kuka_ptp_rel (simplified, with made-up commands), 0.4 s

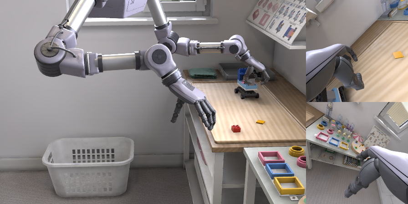R joints -24 51 126 26 -59 32, 397 -406 254, 0 0 -100, 100 0 0, 96, tips 15 -12 123, 26 105 124, 5 106 125, -16 106 122, -40 102 103. L joints 8 18 85 13 -57 7, 530 404 138, 0 0 -100, -99 -12 0, 23, tips 16 -21 108, 23 -74 109, 5 -44 74, -11 -40 66, -27 -37 59. Torso joints 736. Base. Camera 640 -1540 732, -29 90 -34, 95 31 -1

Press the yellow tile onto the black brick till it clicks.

R: PTP_REL {A1 -0.10, A2 0.09, A3 0.03, A4 -0.02, A5 0.07, A6 0.09}
L: PTP_REL {A1 4.47, A2 -11.40, A3 -7.15, A4 -6.97, A5 3.00, A6 -7.52}
L: SET_thumb({thumb_x 0.3, thumb_y 0.5, thumb_z -0.2})
L: SET_index({index_x -0.2, index_y 1.5, index_z 0.6})
L: SET_middle({middle_x 0.0, middle_y 1.3, middle_z -0.2})
L: SET_ring({ring_x 0.0, ring_y -0.1, ring_z 0.9})
L: SET_little({little_x 0.5, little_y -0.1, little_z 1.5})
